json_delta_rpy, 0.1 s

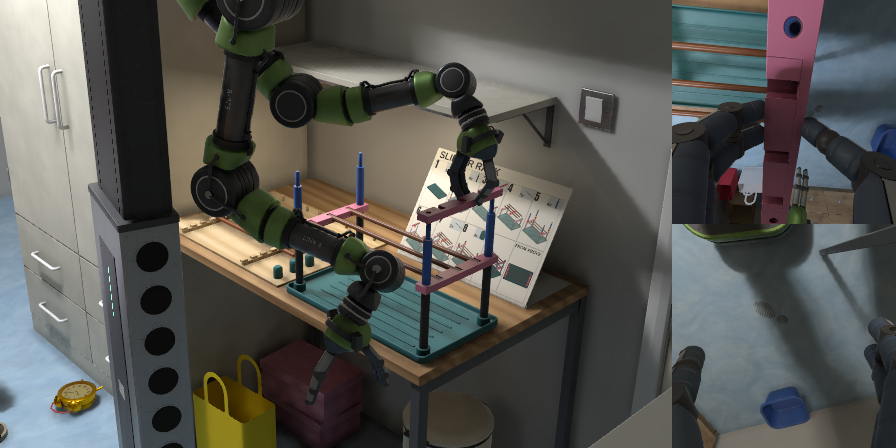R 153 -409 79, 0 0 -100, 100 0 0, 126, tips 0 -75 146, 12 74 147, -12 74 147. L 531 -242 337, -4 1 -100, 25 -97 -2, 24, tips 0 21 145, 12 -21 146, -12 -21 147. Base. Camera -502 -1652 1007, 42 82 -39, 89 -45 0

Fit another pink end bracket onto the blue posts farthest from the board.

{"left": {"position": {"x": -0.8, "y": -0.2, "z": -6.2}, "grip": 0.08}}
